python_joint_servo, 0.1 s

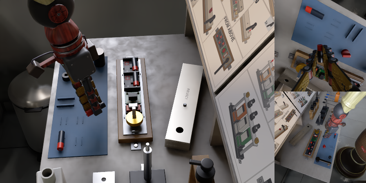R joints 22 16 35 108 -13 11 -3, 488 -196 60, 14 -10 -99, 12 99 -8, 13. Torso joints 259. Camera 219 -725 707, 42 56 -72, 79 -62 -2
arm.servo_j([0.384, 0.287, 0.614, 1.885, -0.220, 0.189, -0.053])
arm.gripper.move(0.013)
torso.move(0.259)

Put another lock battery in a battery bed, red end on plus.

arm.servo_j([0.351, 0.275, 0.648, 1.822, -0.209, 0.222, 0.305])
arm.gripper.move(0.007)
